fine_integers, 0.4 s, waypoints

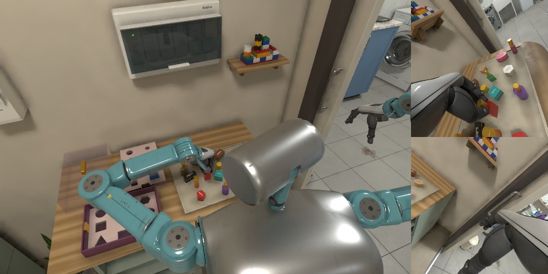R 398 -463 255, 0 0 -100, 100 0 0, 96, tips 15 -12 123, 21 106 124, 4 106 125. L 460 109 105, 0 0 -100, -75 67 0, 8, tips 15 -34 124, 24 -58 126, 6 -56 125. Base. Camera -146 208 826, 74 -12 -66, -19 -98 -3
39798,-46325,25530,22210,22208,14,9600,1505,-1192,12311,2121,10564,12425,405,10621,12531,46019,10947,10500,-12845,28644,12,787,1512,-3414,12405,2351,-5785,12562,641,-5618,12453,0,0,0

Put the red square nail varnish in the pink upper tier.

39780,-46298,25548,22208,22205,11,9600,1501,-1190,12311,2123,10560,12426,403,10617,12532,47584,19093,14713,-12842,28663,24,0,1612,-3887,12283,2262,-5341,12426,629,-5469,12444,-15,16,0
